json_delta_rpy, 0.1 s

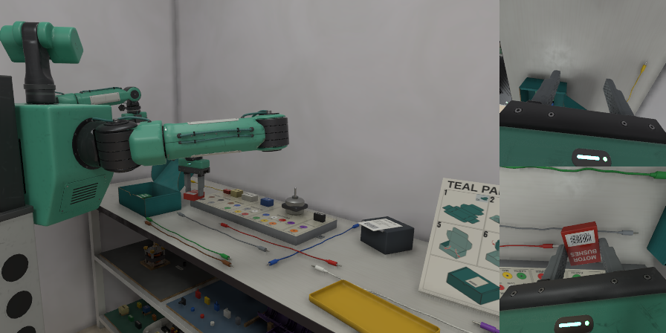R 458 -228 907, 1 0 -100, 16 99 0, 49. L 762 285 1045, 8 -3 -100, 92 -38 9, 68. Base. Camera -639 -919 1254, 90 39 -19, 40 -92 1

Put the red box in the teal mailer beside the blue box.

{"right": {"position": {"x": 5.0, "y": 22.8, "z": 0.5}, "rotation": {"roll": 0.0, "pitch": 0.0, "yaw": -2.6}, "grip": 0.43}}
